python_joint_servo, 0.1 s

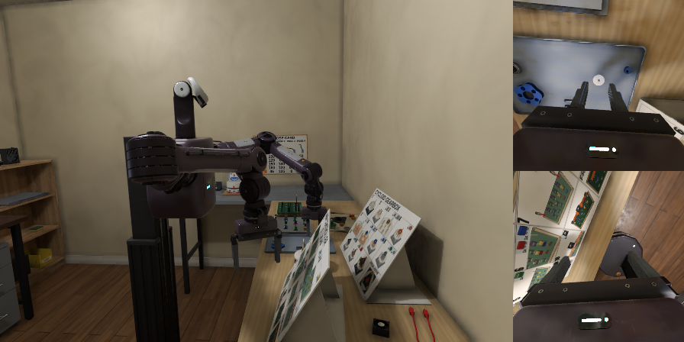R joints 137 71 -133 136 -82 11 -143, 334 -280 165, 0 0 -100, -92 -40 0, 110. L joints 103 38 -126 86 -63 12 46, 532 254 48, 0 0 -100, 100 -1 0, 38. Torso joints 690. Base. Camera 430 -1085 545, -11 98 -15, 99 11 -3
right.servo_j([2.399, 1.246, -2.319, 2.382, -1.431, 0.198, -2.501])
right.gripper.move(0.110)
left.servo_j([1.796, 0.672, -2.195, 1.501, -1.099, 0.208, 0.811])
left.gripper.move(0.038)
torso.move(0.690)
base.move(0.000, 0.000, 0.000)

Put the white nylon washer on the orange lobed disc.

left.servo_j([1.756, 0.663, -2.198, 1.481, -1.069, 0.189, 0.807])
